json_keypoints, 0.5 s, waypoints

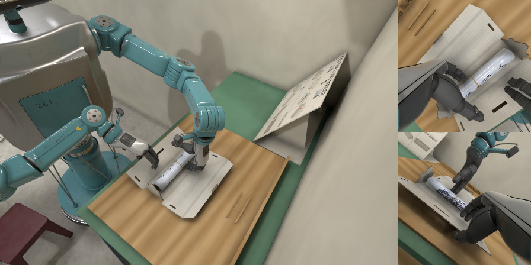R 477 119 43, 21 21 -96, 93 27 26, 35, tips 15 21 124, 21 71 126, 4 71 126. L 547 212 60, -74 -15 -66, -65 -13 75, 87, tips 15 6 125, 21 -95 126, 4 -97 125. Camera 897 -84 673, -47 49 -73, 69 72 4
{"right": {"points": [452.3, 94.2, 157.2, 451.6, 111.7, 35.4, 502.7, 126.7, 49.7], "thumb": [15.2, 21.2, 124.5], "index": [21.0, 71.4, 125.5], "middle": [4.5, 71.1, 125.8]}, "left": {"points": [635.0, 229.5, 138.8, 511.8, 205.1, 99.8, 581.4, 218.8, 19.3], "thumb": [15.1, 6.0, 124.5], "index": [20.8, -95.3, 126.0], "middle": [3.9, -97.4, 125.2]}}

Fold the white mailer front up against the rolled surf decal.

{"right": {"points": [484.3, 100.1, 184.0, 484.7, 117.9, 62.4, 533.8, 132.3, 76.3], "thumb": [15.2, 23.3, 124.5], "index": [20.9, 70.8, 125.8], "middle": [4.5, 71.0, 125.9]}, "left": {"points": [634.5, 230.5, 130.3, 507.9, 205.7, 97.2, 581.1, 220.5, 8.6], "thumb": [15.2, 6.1, 124.5], "index": [21.6, -110.3, 122.1], "middle": [4.6, -104.8, 124.8]}}
